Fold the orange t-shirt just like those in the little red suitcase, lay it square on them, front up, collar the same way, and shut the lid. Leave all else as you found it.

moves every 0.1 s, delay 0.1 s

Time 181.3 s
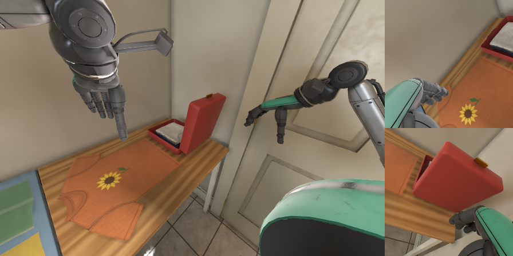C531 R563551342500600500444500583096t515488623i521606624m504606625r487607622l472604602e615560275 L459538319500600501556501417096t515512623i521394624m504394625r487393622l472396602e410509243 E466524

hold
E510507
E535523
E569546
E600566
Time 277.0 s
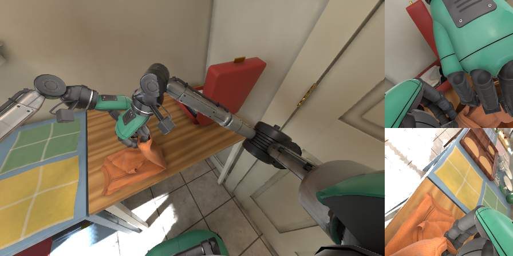C545 R462582315505597525411516458000t516542623i521558626m504556626r487551621l473552610e555569308 L450582336519598511416522451000t516456622i522442625m504443624r487449622l472447610e391562247 E483538

R485510492501500496500 L486511492501500498500
R486513492501501496500 L486514492501500497500
R486514492501501497500 L486515491501500497500
R487516492501500497500 L486517491502500497500
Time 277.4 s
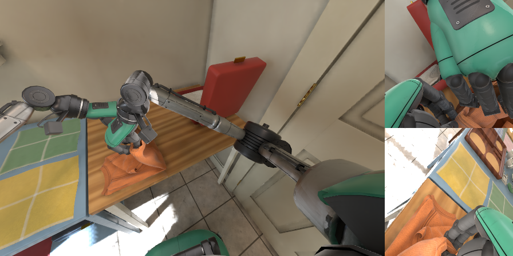C545 R457587312510596526411521459000t516542623i521558626m504556626r487551621l473552610e548568308 L444587333523597513416526452000t516456622i522442625m504443624r487449622l472447610e388563241 E483538

R487516491501500496500 L487517492t503473486
R488516492501500496500 L488517493501500498500
R488515493501500497500 L488515494501500497500i498520492m500509497
R489515494502500497500 L489515493502500497500
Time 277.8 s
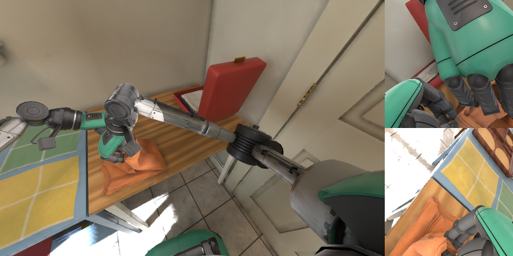C545 R451594308516595528413526459000t516542623i521558626m504556626r487551621l473552610e542569307 L439594330526595515417530452000t516456622i522441626m504443624r487449622l472447610e387565234 E483538

R489514494502501497500 L489515493502500497500t503473485m501509496
R490514493502501498500 L490514494i500522491m501509496r500501500l500501500
R491514494501500498500r500499500 L490514495501500498500t504473485
R492514495501500497500 L492514495502500497500
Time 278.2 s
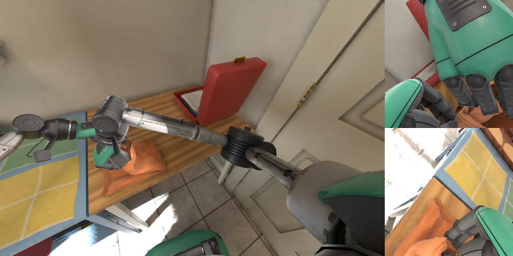C545 R447600306520593530413531461000t516542623i521558626m504556626r487551621l473552610e537570305 L435600328529594517419534453000t515456622i519441626m504444625r487449622l472447610e386567229 E483538

R492513495501501498500 L493513495502500497500
R492512495502501498500 L493513495501500498500m501509496
R493511496502500498500 L493512496501500498500
R494510496501500498500 L494511497501500498500
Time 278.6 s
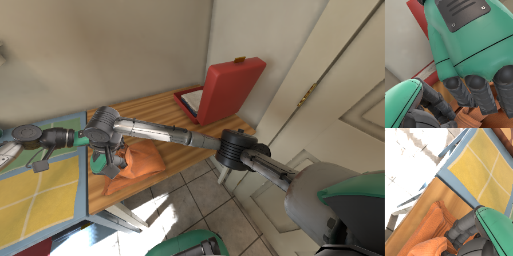C545 R444605304524592531414535462000t516542623i521558626m504556626r487550621l473552610e533571303 L431605326533592520420538454000t515456622i518441626m504444625r487449622l472448610e387570226 E483538

R496509497 L495510497501500498500t504472485
R498506498
R499502499501500500500
hold
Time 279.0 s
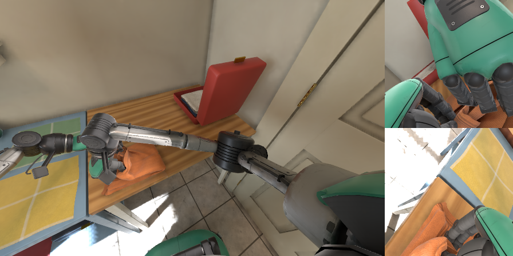C545 R442609303525591532415536462000t516542623i521558626m504556626r487550621l473552610e531571302 L430609325535591521421541455000t515455622i518441626m504444625r487449622l472448610e387571224 E483538

R500500500500500500500
L500500499
R499501499500500499500 L498502499
R496503497 L496504498
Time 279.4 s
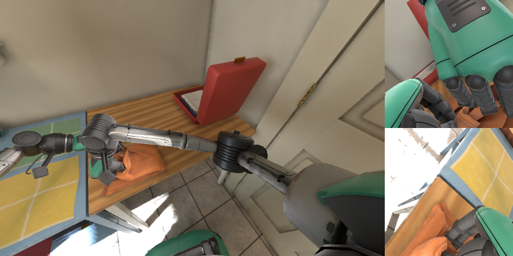C545 R442609303525591532415537462000t516542623i521558626m504556626r487550621l473552610e531571302 L430609325535591521421541455000t515455622i518441626m504444625r487449622l472448610e387571224 E483538

R494505496500500499500 L494505497500500499500
R494506496500500499500 L493506496
R493506495501500499500e492496499 L493506495
R493506495501500498500e492493501 L494506495
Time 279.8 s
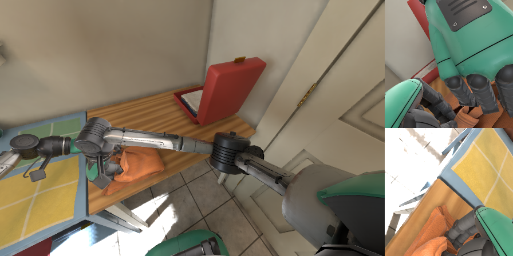C545 R440611302527591532416538462000t516542623i521558626m504556626r487550621l473552610e528571301 L427611323536591521421541455000t515455622i518441626m504444625r487449622l472448610e387572223 E483538

R494505496e493492502 L494505496500500499500e498498497
R495504497e495493502 L494505497t504473485
R496501498t500508497i499492497m500497498r500502500l500502500e497493502 L495502498t503481490i501518493m500507496r500498500l500498500
R498500498500501500500t499500500i500497499m500500499r500506500l500505500e498493503 Lt501496498i502509497m500502498r500495500l500495500
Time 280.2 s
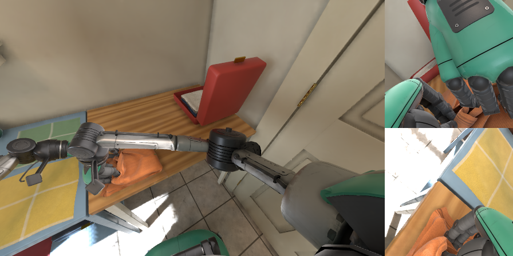C545 R437613300528590533416540463000t516542623i521558626m504556626r487550621l473552610e526568301 L425613322537591521421542455000t515455622i518441626m504444625r487449622l472448610e387571221 E483538

R498499498t499492501i500503499m500504499r500508500l500510500e498493503 L498499499t500510502i503499499m500496500r500493500l500491500
R498499498i500501500m500503500r500508500l499507500e498493503 L498499499i502501499m500498500r500494500l500495500
R497498499t499489501i500506500m500507500r500509500l501506499e498493503 L497499499t499515502i501494500m500492501r500491500l500494500
R498499499t499495500i500503500m500503500r500505500l500504500e498493503 L498499498t499507501i500497500m500497500r500496500
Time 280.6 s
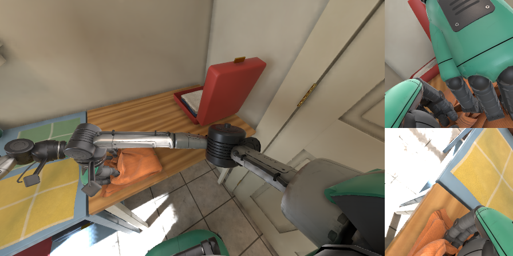C545 R436613300529590533416540463010t515535624i521559625m504559625r487559621l472561610e525565303 L424613322537591521421542455007t515464624i521442625m504442625r487442622l472440609e386571221 E483538

R498499499t500495500i500506500m500505500r500506500l500507500e498493503 L498499498t500507500i500494500m500494500r500493500l500493500
R498499498e498493503 Ll500494500
Ri500503500e499495502 L499500499t500502500
R499499500 L499499499
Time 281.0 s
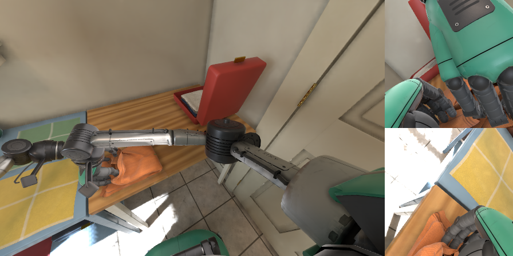C545 R436613299529590533416540463021t515529624i521565625m504565625r487565621l472568609e524562304 L423613321537591521421542455021t515472624i521436625m504435625r487435622l472433610e386570220 E483538

R497499498 L496499498
R494500496e493494499 L494500496
R491500494e491491499 L491500494
R490499494e490491499 L490500494
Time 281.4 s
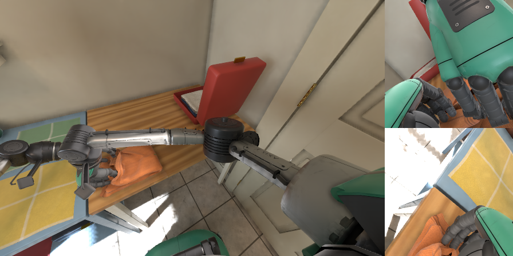C545 R434613298529590533416540463022t515529624i521566625m504565625r487566621l472568609e522561304 L421613320537591521421542455022t515472624i521435625m504435625r487434622l472432610e386570220 E483538

R489499493e489492497 L489500494
R489499494e489492497 L489499494
R489499494 L488499493
R489499493 L489499493
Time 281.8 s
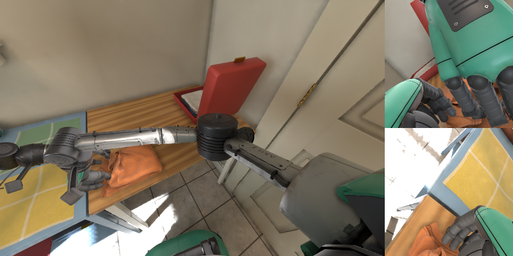C545 R429612295529590533416540463022t515529624i521566625m504565625r487566621l472568609e518557303 L417612317537591521421542455022t515472624i521435625m504435625r487434622l472432610e385569218 E483538

R488498493 L489498494
R489497493 L489497494
R490496493 L489496493
R490494494 L490494493
